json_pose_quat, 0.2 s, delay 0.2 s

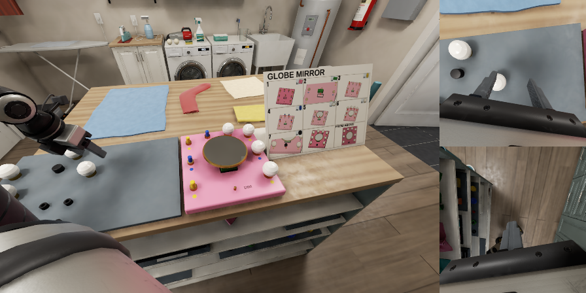R 271 -401 1012, 15 -9 -98, -50 -87 0, 0. L 241 548 1000, 33 11 -94, 32 -95 0, 65. Base. Head 28 43. Camera 113 39 1351, 65 34 -68, 47 -88 0
{"right": {"position": [0.271, -0.401, 1.012], "rotation": [0.022, 0.962, -0.256, 0.086], "gripper": 0.000}, "left": {"position": [0.241, 0.548, 1.000], "rotation": [0.027, -0.971, -0.161, -0.173], "gripper": 0.065}, "base": [0.000, 0.000, 0.000], "head": [0.489, 0.749]}

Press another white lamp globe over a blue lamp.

{"left": {"position": [0.212, 0.572, 0.992], "rotation": [0.030, -0.970, -0.172, -0.172]}}
